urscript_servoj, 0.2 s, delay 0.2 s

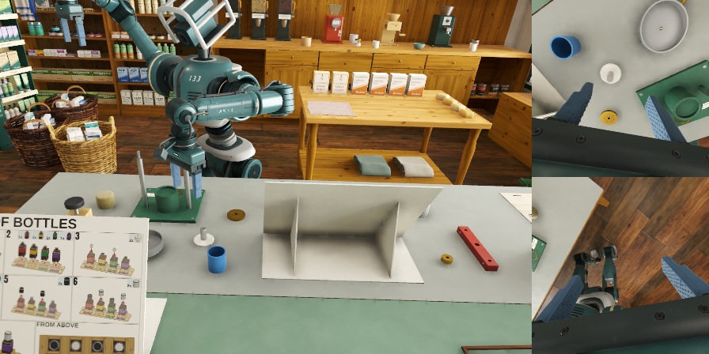R joints -13 142 42 79 -40 112 -154, 373 -303 464, 0 0 -100, 0 -100 0, 110. L joints 126 65 -123 85 105 -92 16, 466 442 186, 0 -1 -100, 1 -100 1, 74. Torso joints 389. Base. Camera 975 1160 688, -67 -58 -47, -67 74 3
servoj([-0.2247, 2.4801, 0.7253, 1.3840, -0.6956, 1.9485, -2.6962]) # right
rq_move(0) # right
servoj([2.2016, 1.1426, -2.1478, 1.4794, 1.8243, -1.6028, 0.2765]) # left
rq_move(83) # left
set_torso([0.389])
set_base([0.000, 0.000, 0.0000])

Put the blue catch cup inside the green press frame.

servoj([-0.2253, 2.4803, 0.7252, 1.3831, -0.6957, 1.9491, -2.6969]) # right
servoj([2.0204, 1.1566, -2.1483, 1.2248, 1.7970, -1.4756, 0.0243]) # left
set_base([0.000, 0.000, -0.0002])
